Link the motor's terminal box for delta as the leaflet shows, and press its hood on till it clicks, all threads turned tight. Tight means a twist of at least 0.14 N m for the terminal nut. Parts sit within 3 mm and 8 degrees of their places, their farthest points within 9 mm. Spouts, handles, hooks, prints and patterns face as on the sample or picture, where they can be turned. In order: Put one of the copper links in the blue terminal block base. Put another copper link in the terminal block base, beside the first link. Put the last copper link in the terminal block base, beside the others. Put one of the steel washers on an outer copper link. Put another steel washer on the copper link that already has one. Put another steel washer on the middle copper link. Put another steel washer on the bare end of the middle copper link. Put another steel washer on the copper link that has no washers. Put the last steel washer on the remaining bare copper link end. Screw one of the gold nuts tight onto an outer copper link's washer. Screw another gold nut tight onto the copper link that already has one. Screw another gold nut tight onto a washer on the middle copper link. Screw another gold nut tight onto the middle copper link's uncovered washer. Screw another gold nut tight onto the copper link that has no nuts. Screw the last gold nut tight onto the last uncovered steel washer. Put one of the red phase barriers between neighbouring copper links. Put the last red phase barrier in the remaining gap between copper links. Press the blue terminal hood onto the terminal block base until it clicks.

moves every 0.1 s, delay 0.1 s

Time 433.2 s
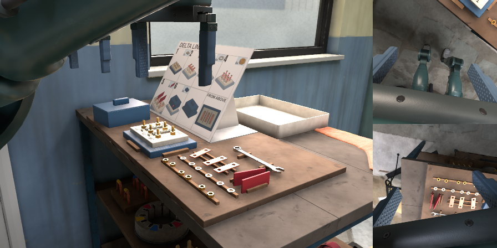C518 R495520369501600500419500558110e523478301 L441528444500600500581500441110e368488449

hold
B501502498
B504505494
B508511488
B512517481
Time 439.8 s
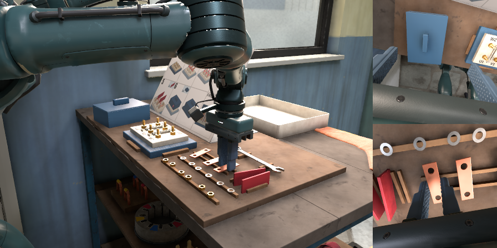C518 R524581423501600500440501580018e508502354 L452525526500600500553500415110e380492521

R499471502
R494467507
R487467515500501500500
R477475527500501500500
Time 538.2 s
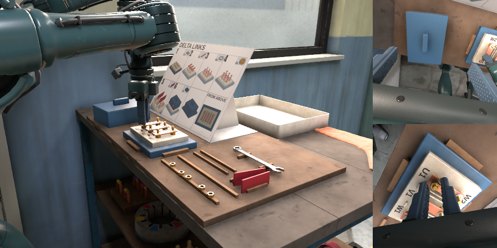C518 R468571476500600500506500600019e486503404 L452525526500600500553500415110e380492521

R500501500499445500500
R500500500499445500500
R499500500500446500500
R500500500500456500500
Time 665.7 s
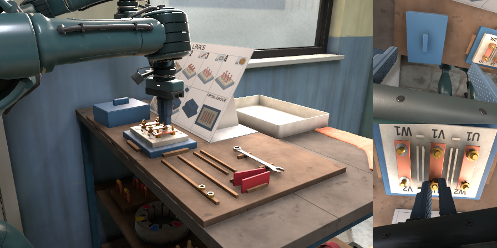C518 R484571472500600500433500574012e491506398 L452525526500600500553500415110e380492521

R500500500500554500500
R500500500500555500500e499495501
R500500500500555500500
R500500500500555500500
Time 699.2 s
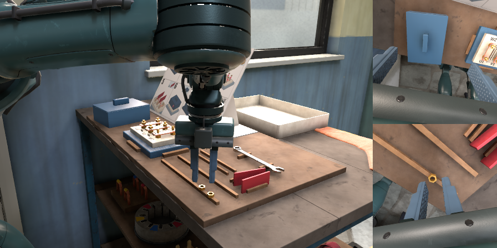C518 R510577397500600500599500488023e504500325 L452525526500600500553500415110e380492521

hold
hold
R499502502
R498506502
R498509502
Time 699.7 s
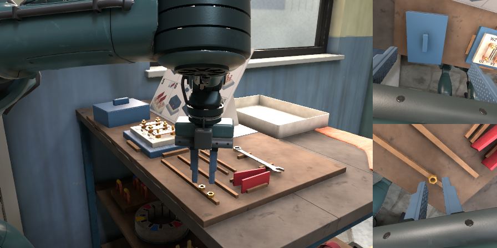C518 R509578397500600500599500489023e504500326 L452525526500600500553500415110e380492521

R498510502
R499508501
R500506500
hold
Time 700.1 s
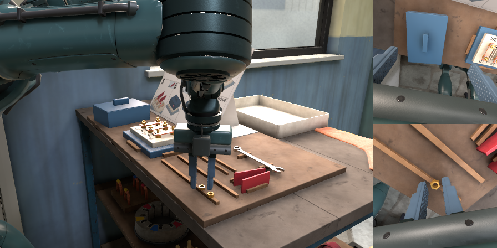C518 R509582398500600500599500489023e505502327 L452525526500600500553500415110e380492521

hold
R500500500500500500486
hold
hold
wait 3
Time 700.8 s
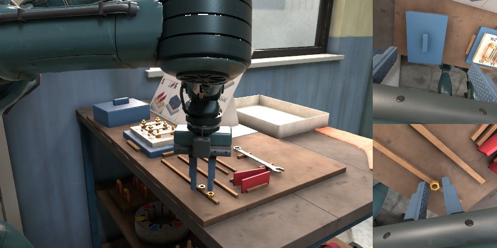C518 R509582398500600500599500489016e505502327 L452525526500600500553500415110e380492521

hold
hold
R500499500
R500495500500500500497
R500490500500499500497
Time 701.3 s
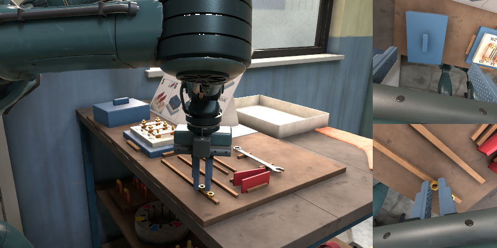C518 R509581398500600500599500489012e505502327 L452525526500600500553500415110e380492521

R500481501500495500497e498488497
R499473502500491500497
R496468508500486500497
R493468516500483500497
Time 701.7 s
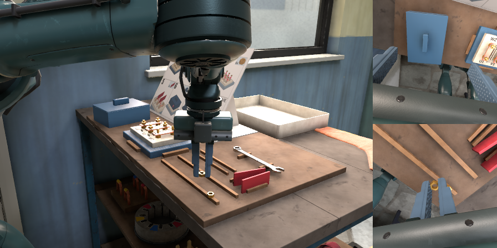C518 R508571399500600500600500501012e504497326 L452525526500600500553500415110e380492521

R488476527500481500497
R484486536500481500497
R481494541500481500497
R480499541500481500497e505496543
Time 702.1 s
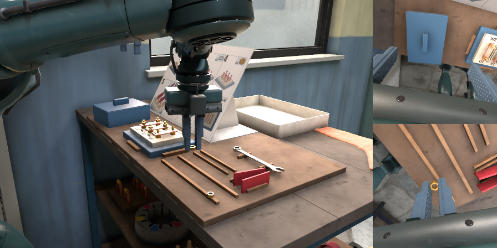C518 R502564413501600500596499528012e506493339 L452525526500600500553500415110e380492521

R480500542500480500497e503497544
R481500542500480500497e500498545
R481500543500481500497
R480500542500481500497
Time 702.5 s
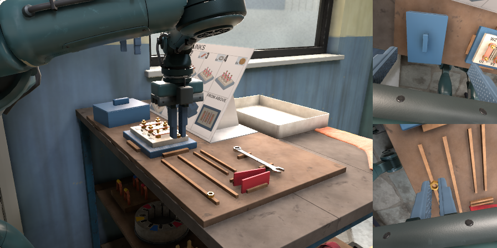C518 R493564430500600500584500555012e506492358 L452525526500600500553500415110e380492521

R480500542501481500497
R481500541501481500497
R483501538500482500497
R484502534500484500497
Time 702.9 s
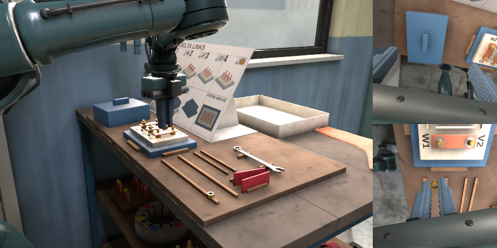C518 R485564447500600500566500576012e502495376 L452525526500600500553500415110e380492521

R487504527501487500497
R491506520501490500497
R496507511501494500497
R498508504500497500505
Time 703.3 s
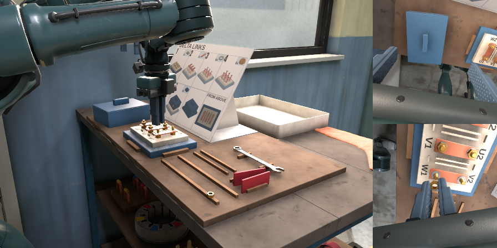C518 R480566456500600500553500585012e499497384 L452525526500600500553500415110e380492521

R500506500
hold
hold
hold
hold
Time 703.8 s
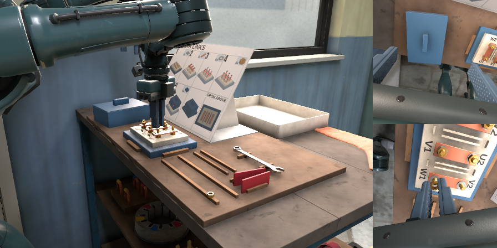C518 R480567456500600500553500585012e499498385 L452525526500600500553500415110e380492521

R500502500
R500504500
R500505500
R500506500
R500506499500499500500
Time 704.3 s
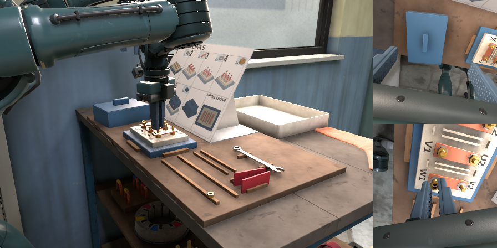C518 R480569456500600500553500585012e499499385 L452525526500600500553500415110e380492521

R500506499
R500504500
R500500500
hold
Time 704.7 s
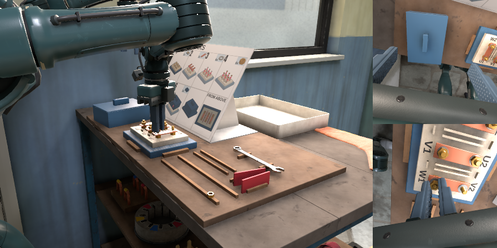C518 R481570456500600500552500585012e499500385 L452525526500600500553500415110e380492521

hold
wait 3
R500500500500511500500
R500500500500524500500
R500500500500538500500
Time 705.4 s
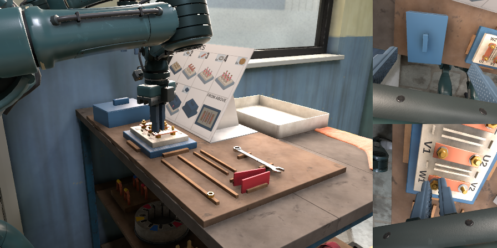C518 R481570456500600500561500579012e499499385 L452525526500600500553500415110e380492521

R500500500500548500500
R500500500500553500500
R500500500500554500500
R500500500500554499500
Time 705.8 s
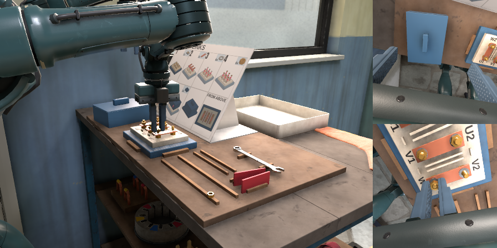C518 R480570456500600500597500522012e499498385 L452525526500600500553500415110e380492521

R501500500500554499500e498492501
R501500500500554499500
R501500500500555499500
R501500500500554499500
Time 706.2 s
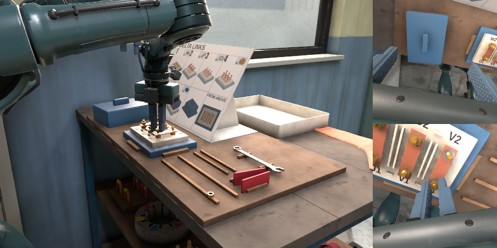C518 R480570456500600500589500455012e498496386 L451525526500600500553500415110e380492521

R501500500500554499500
R501500500500554499500
R501500500500555499500e496490503
R501500500500555499500
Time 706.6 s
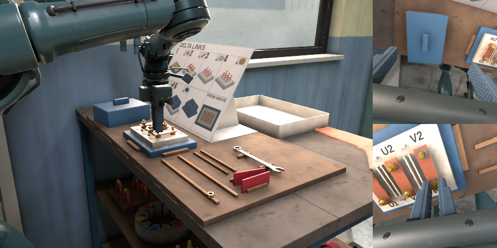C518 R480570456500600500532500405012e498494386 L452525526500600500553500415110e380492521

R501500500500554499500
R501500500500554499500
R501500499500553499500
R501500499500543499500
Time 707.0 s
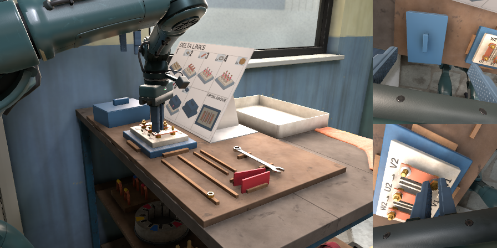C518 R480571456500600500447500415012e496490387 L452525526500600500553500415110e380492521

R501500499500532500510
R501500499500518500507
hold
hold
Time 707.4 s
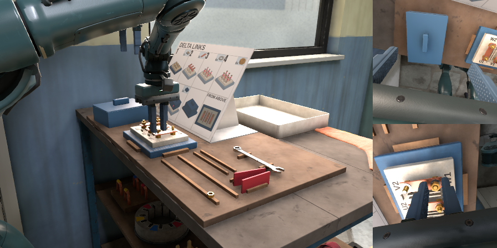C518 R481571456500600500418500442019e495489387 L452525526500600500553500415110e380492521

R500500501500498500500
R500500500500489500500
R500500500500477500500
R500500500500462500500
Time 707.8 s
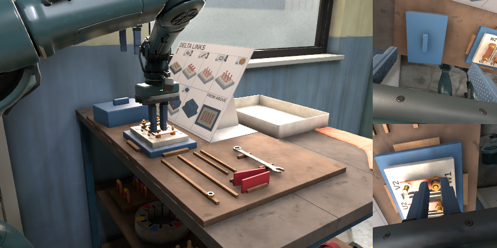C518 R481571456500600500422500437019e495489387 L452525526500600500553500415110e380492521

R500500500499451500500
R500500500499446500500
R500500500500444500500
R500500500500445500500e502504498
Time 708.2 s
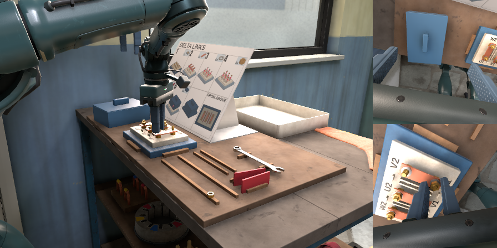C518 R481571456500600499486499401019e497493386 L452525526500600500553500415110e380492521

R500500500500445500500
R500500500500444500500
R500500500500445500500
R500500500500444500500
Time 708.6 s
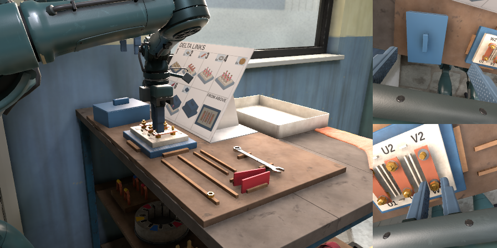C518 R481570456501600500553500415019e498494386 L452525526500600500553500415110e380492521

R499501500500444500500
R500500500500445500500
R500500500500445501500
R500500500500445501500e501504500
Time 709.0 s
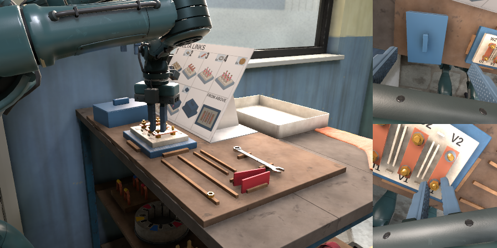C518 R481570456501600500598499480019e499497385 L452525526500600500553500415110e380492521

R500500500500445500500
R500500500500444500500
R500501500500444500500
R500500500500444500500
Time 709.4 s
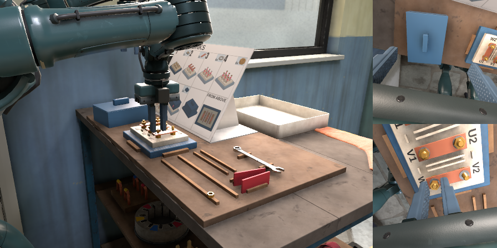C518 R481570456500600500576500565019e499500385 L452525526500600500553500415110e380492521

R500500500500445500500
R500500500500444500500
R500500500500444500500
R500500500500445500500e500501500
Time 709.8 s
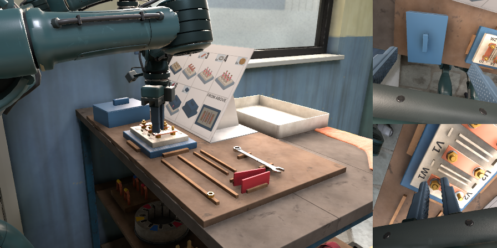C518 R481570456500600500506500600019e500502384 L452525526500600500553500415110e380492521

R500500500500445500500
R500500500500445500500
R499500500499446500500
R500500500499456500500
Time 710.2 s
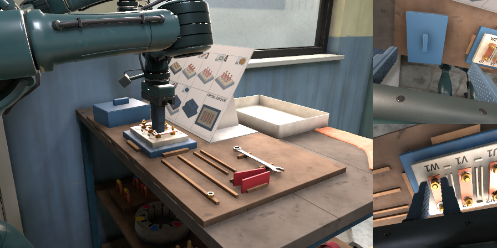C518 R481571456500600500432500574019e500503384 L452525526500600500553500415110e380492521

R500500500500468500500
R500500500500483500500
R500500500500494500500
R500500500500499500500
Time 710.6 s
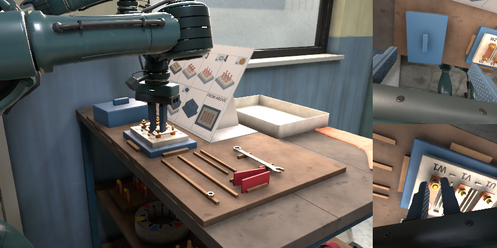C518 R481570456500600500409500542019e500504384 L452525526500600500553500415110e380492521

R500500500500500500489
hold
hold
hold
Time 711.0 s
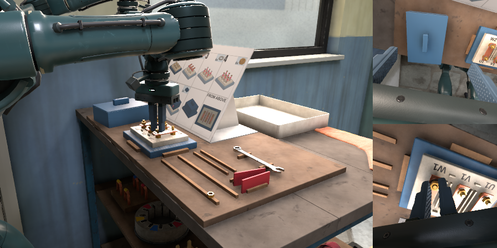C518 R480570456500600500409500542012e500504384 L452525526500600500553500415110e380492521

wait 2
R500500500500511500500
R500500500500524500500
R500500500500539500500e499496502
R500500500500549500500
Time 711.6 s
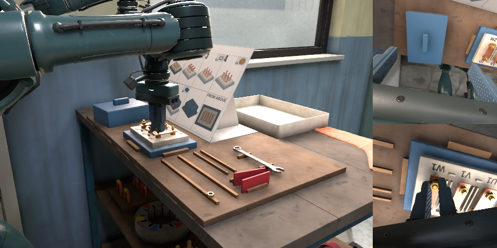C518 R480570456500600500421500562012e500503384 L452525526500600500553500415110e380492521

R500500500500554500500
R500500500500556500500
R500500500500555499500
R501500500500555499500
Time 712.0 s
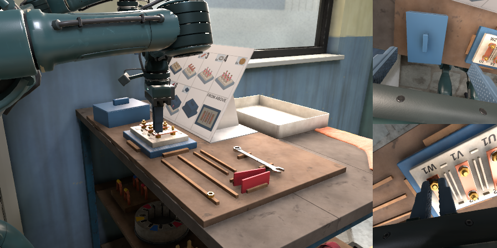C518 R480570456500600500487500599012e499502385 L452525526500600500553500415110e380492521

R501500500500556500500e499494501
R501500500500556500500
R501500500500555500500
R501500499500555500500
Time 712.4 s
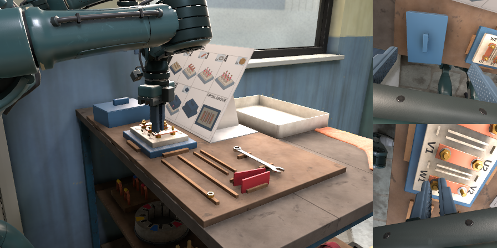C518 R480571456500600500562500578012e499500385 L452525526500600500553500415110e380492521

R501500499500556499500
R501500499500556499500
R501500499500556499500e498492502
R501500499500556500500
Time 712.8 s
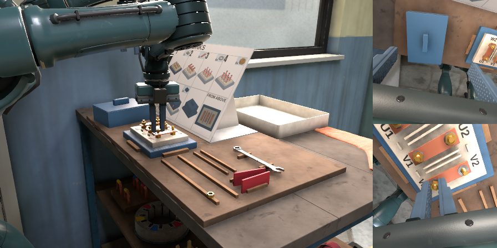C518 R480571456500600500598500520012e499499385 L452525526500600500553500415110e380492521

R501500499500556500500
R501500499499556499500
R500500499499556500500
R500500499500556500500
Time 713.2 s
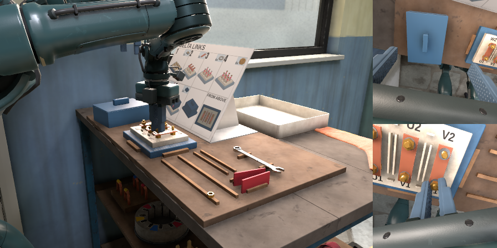C518 R480571456500600500576500435012e498496386 L452525526500600500553500415110e380492521

R500500499500556500500e497491502
R500500499500555500500
R501500500500555499500
R501500500500556500500
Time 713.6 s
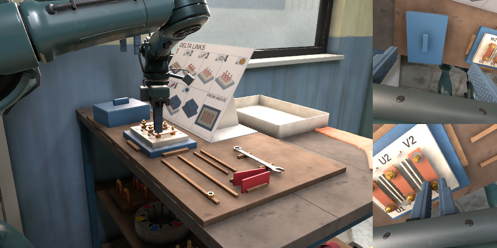C518 R480571456500600500505500400012e497492386 L452525526500600500553500415110e380492521

R501500500500555500500
R501500500500554500500
R501500500500544499500
R501500500499533500510
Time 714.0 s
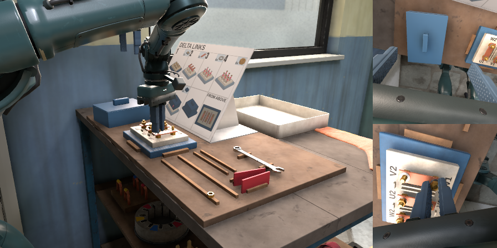C518 R480571456500600500440500420012e496490387 L452525526500600500553500415110e380492521

R501500500500517500507
R500500500500506500500
hold
R499500500500498500500
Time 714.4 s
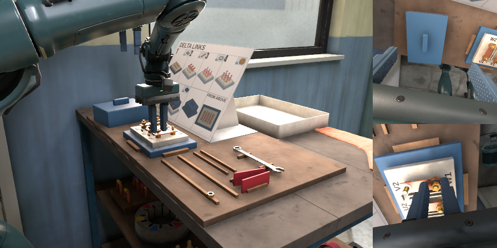C518 R481571456500600500419500442019e496489387 L452525526500600500553500415110e380492521

R500500500500488500500
R500500500500477500500
R500500500500462500500
R500500500500451500500
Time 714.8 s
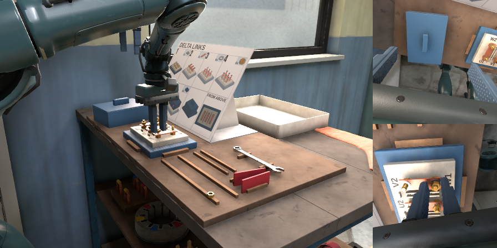C518 R481571456500600500434500425019e496491387 L452525526500600500553500415110e380492521

R500500500500446500500
R500500500500444500500
R500500500500444500500e502504498
R500501500500444500500
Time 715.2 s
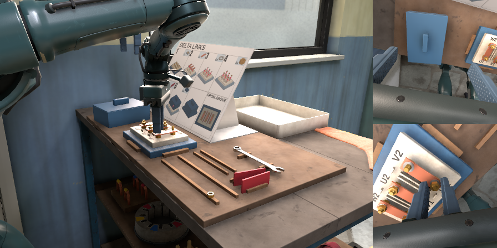C518 R481571456500600500506500400019e497494386 L452525526500600500553500415110e380492521

R500500500500444500500
R500500500500445500500
R499500500500445500500
R499501500500444500500
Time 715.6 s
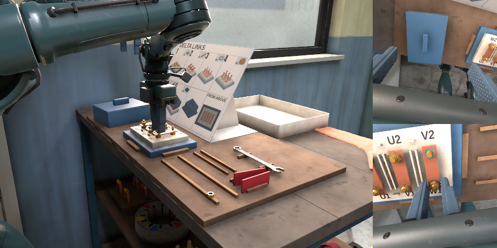C518 R481571456500600500577500436019e498496385 L452525526500600500553500415110e380492521

R500500500500445500500
R500500500500445500500
R500500500500445500500
R500500500500445500500e500502501
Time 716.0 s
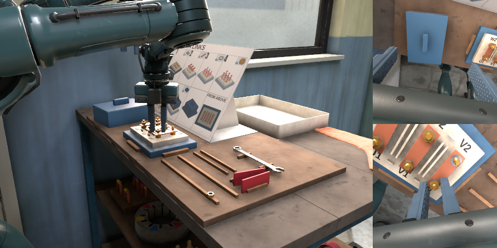C518 R481571456500600500600500501019e499498385 L452525526500600500553500415110e380492521

R500500500500445500500
R500500500500445500500
R500500500499444500500
R500500500499444500500
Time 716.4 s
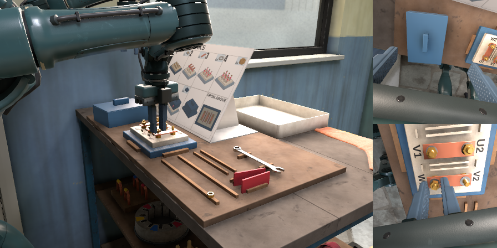C518 R481571456500600501569499572019e499500385 L452525526500600500553500415110e380492521

R500500500500445501500
R500500500500445501500
R500500500500445500500
R500501500500445500500
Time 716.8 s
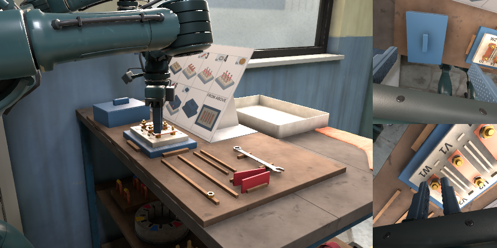C518 R481571456500600500486500599019e500503384 L452525526500600500553500415110e380492521

R500500500500444500500e500500500
R500500500500446500500
R499500500500456500500
R500500500500468500500
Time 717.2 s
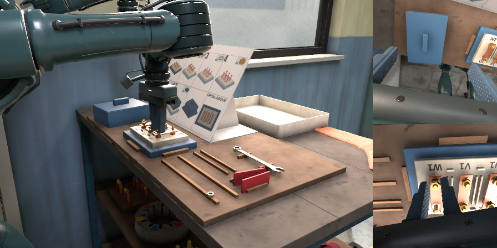C518 R481571456500600500420500560019e500503384 L452525526500600500553500415110e380492521

R500500500500482500500
R500500500
hold
R500500500500501500489
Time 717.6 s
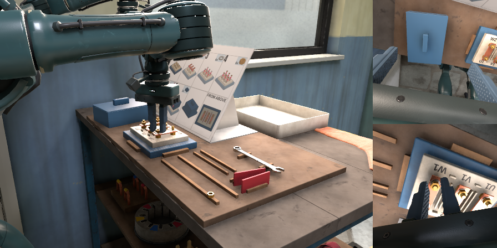C518 R481571456500600500409500541019e500503384 L452525526500600500553500415110e380492521

hold
hold
hold
R500500500500500500495
R500500500500500500504
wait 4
R500500500500511500500
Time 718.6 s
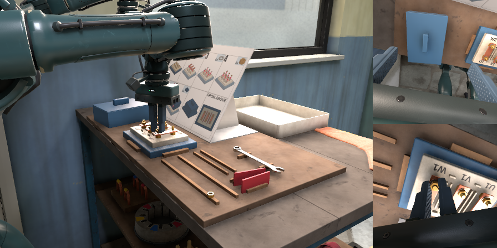C518 R480571456500600500409500541012e500503384 L452525526500600500553500415110e380492521

R500500500500524500500
R500500500500538500500
R500500500500549500500
R500500500500554500500
